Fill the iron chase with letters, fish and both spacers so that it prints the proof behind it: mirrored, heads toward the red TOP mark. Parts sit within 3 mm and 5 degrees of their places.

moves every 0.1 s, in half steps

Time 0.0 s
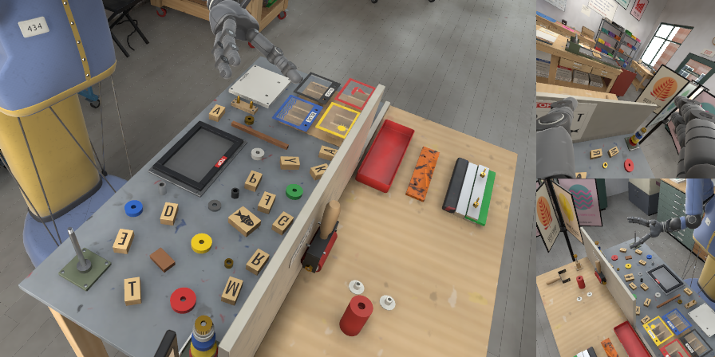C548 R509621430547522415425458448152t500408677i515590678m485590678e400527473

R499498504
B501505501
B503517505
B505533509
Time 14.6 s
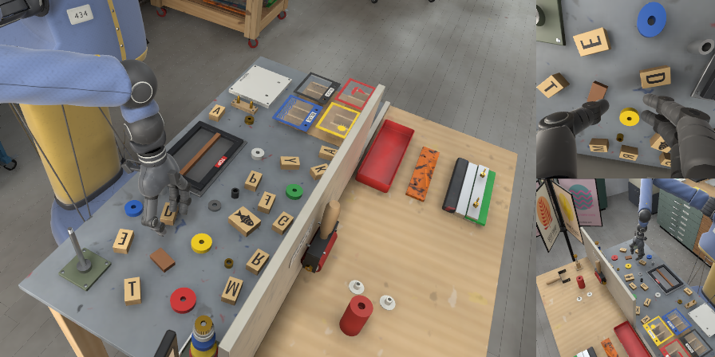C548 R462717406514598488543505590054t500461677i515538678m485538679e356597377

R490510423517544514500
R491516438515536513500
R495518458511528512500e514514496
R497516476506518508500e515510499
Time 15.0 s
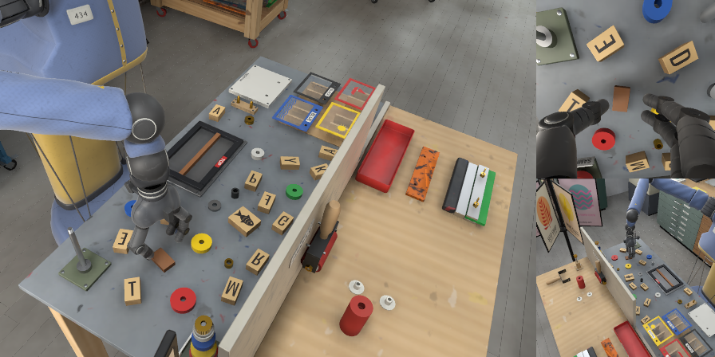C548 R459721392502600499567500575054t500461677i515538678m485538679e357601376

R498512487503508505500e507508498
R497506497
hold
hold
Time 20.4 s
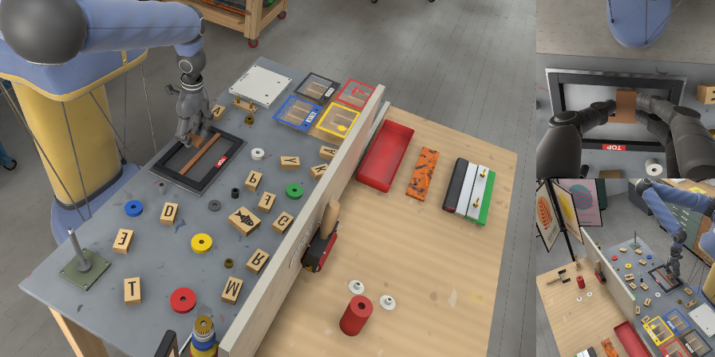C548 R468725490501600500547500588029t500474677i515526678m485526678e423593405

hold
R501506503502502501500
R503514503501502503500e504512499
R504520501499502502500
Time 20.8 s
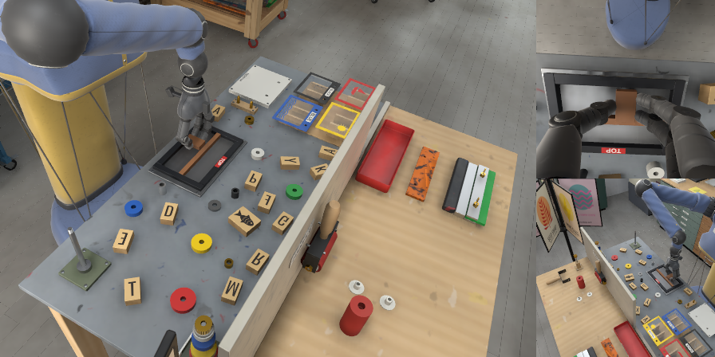C548 R469727490500600500548500588029t500474677i515526678m485526678e423594405

R501520503
R499516504
R497508503
R499502504
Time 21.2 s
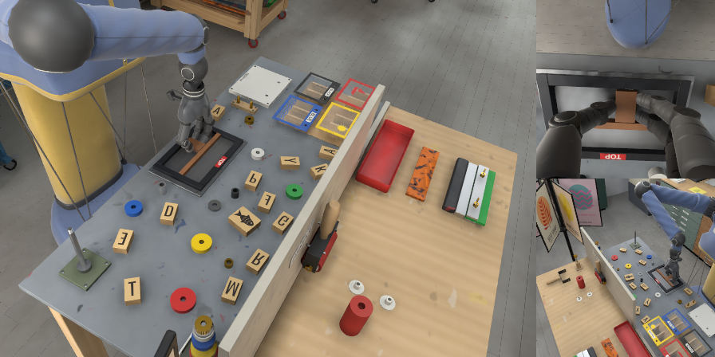C548 R469730490500600500548500588029t500474677i515526678m485526678e425596405

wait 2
Rt500505499i500496499m500496499
R499500504t500501500i500500501m500500501
R499494504t500498500i500502500m500502500
R499488502t500497500i500503500m500503500
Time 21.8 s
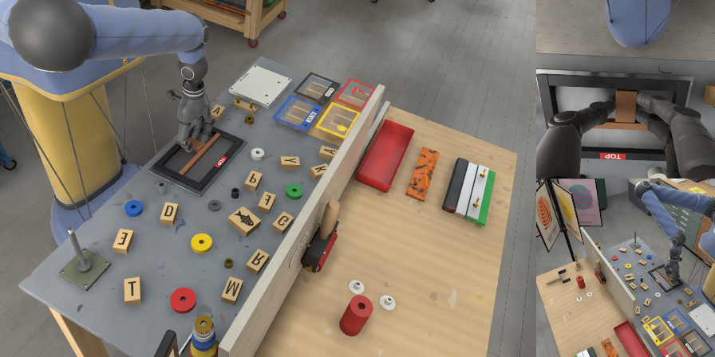C548 R469729490500600500548500588033t500472677i515527679m485528678e425596405

R499476497501500498500t500496499i500504499m500504499
R496462492499498496500t500492500i500507500m500507500
R492458479497496491500t500485500i500515500m500515500e456470481
R492460461496492486500t500481500i500518500m500518500e438470471
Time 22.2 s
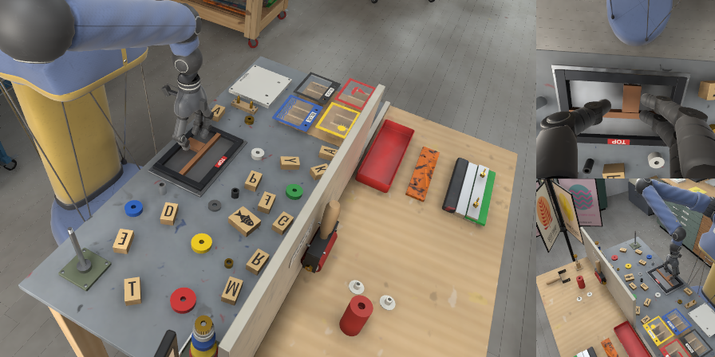C548 R468722486505600499546498589054t500461677i515537678m485538678e419591403

R490468440494490485500m500514500
R485480424492486485500
R485490411492484487500
R485494405490484491500e402510451
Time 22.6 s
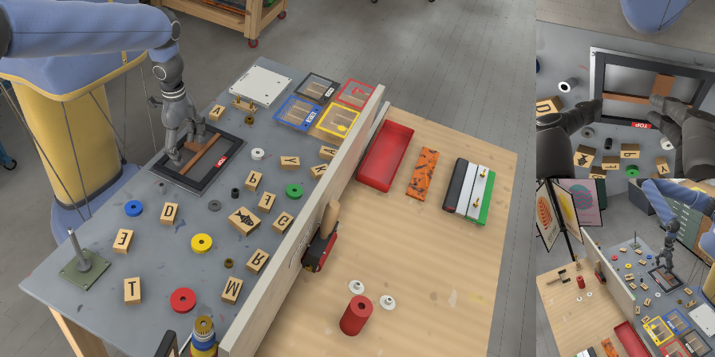C548 R465718467516599495536499593075t500450676i515548678m485548678e400589392

R486494403489484494500e406508459
R485494405489484501500e412514461
R486496403494484506500e416516466
R488498403498484512500e423514472
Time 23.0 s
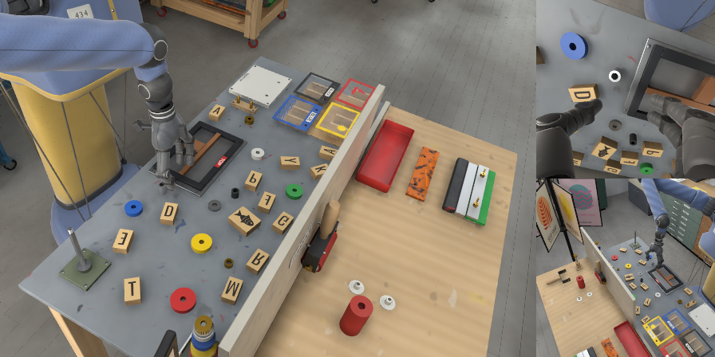C548 R462718445515599493524504597076t500450676i515548678m485548678e380591384

R488502408501486515500e436516477
R490508417503486516500e455518483
R491516432505488516500e475518487
R495520452506492515500
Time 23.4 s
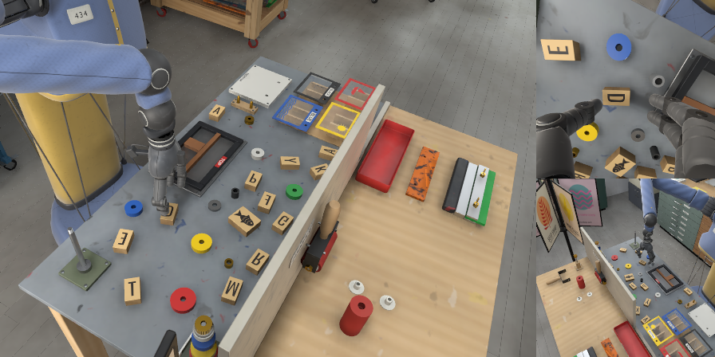C548 R459721428504600498513501599076t500450676i515548678m485548678e370595380

R497518472503496509500
R498512487503498505500
R499506497
R499500502
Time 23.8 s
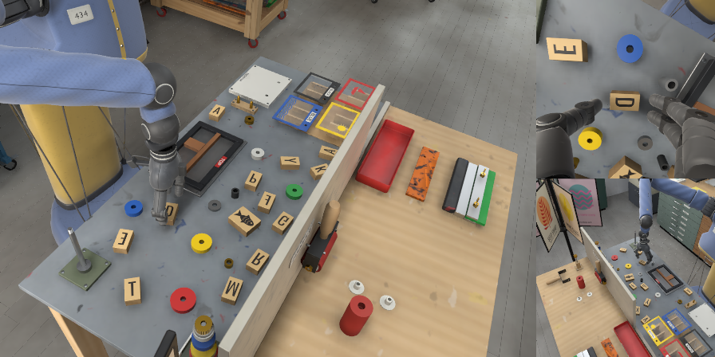C548 R459724424500600501512499599076t500450676i515548678m485548678e370597379

hold
hold
R501508503t500504500i500496500m500496500
R502518501t500505500i500495500m500495500
R500522500t500505500i500495500m500495500
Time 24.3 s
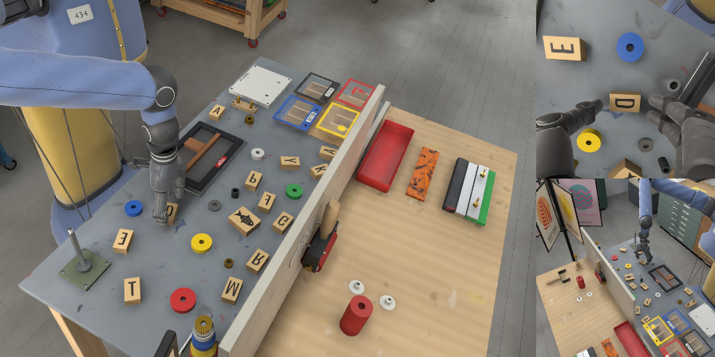C548 R459726424500600500512500599070t500453676i515546678m485546678e371599379

R499520502t500505500i500495500m500495500
R499514504t500505500i500495500m500495500
R499506504t500505500i500495500m500495500
R499500502t500505500i500495500m500495500
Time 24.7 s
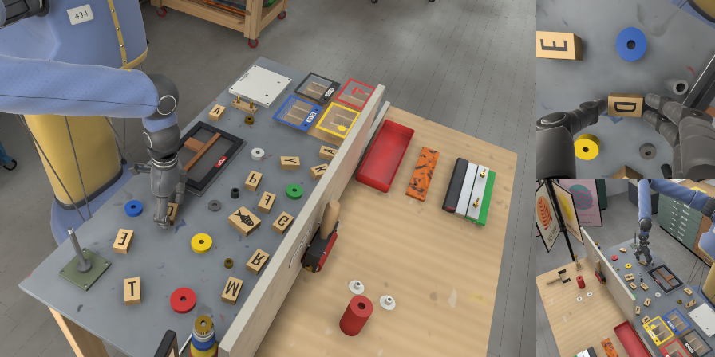C548 R459730424500600500512500599059t500458677i515540678m485540678e372601379

R499498502t500505500i500495500m500495500
Rt500505500i500495500m500495500
Rt500499500i500499500m500499500
Rt500503499i500498499m500498499
Rt500507499i500495499m500495499
R499492502t500510498i500494499m500493499
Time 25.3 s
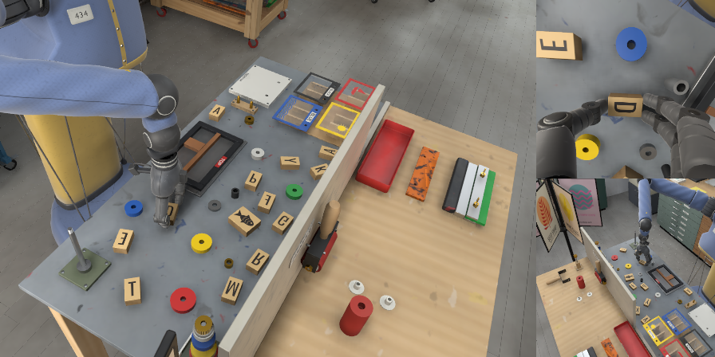C548 R459730424500600500512500599053t500461676i515536678m485537678e371601379

R499482504498498499500i500494499e497488503
R500466506498496499500t500509498i500493499m500493499
R498454512497494497500t500509498
R496448524494484494500
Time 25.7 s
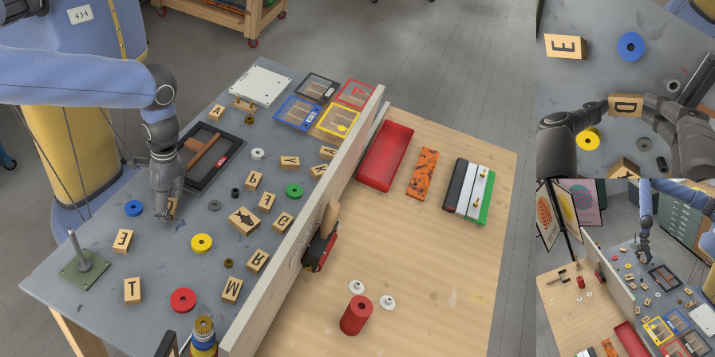C548 R459724425501600499509501600052t500462676i515536678m485537678e370597380

R496450537492474491500
R497462554490460491500e496472507
R495476568489450490500e511476512
R496486577490442492500e523482512
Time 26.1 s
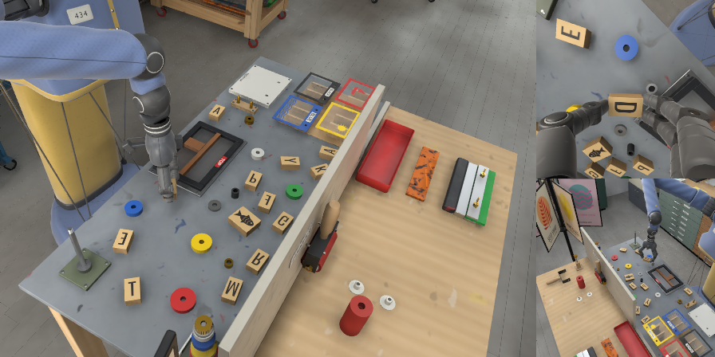C548 R458716435510599493481509598052t500462676i515536678m485537678e370590382

R495494580492438498500e534486513
R494498582495438503500e543488516
R494500582498438508500e551490519
R496502577502440513500e553494517
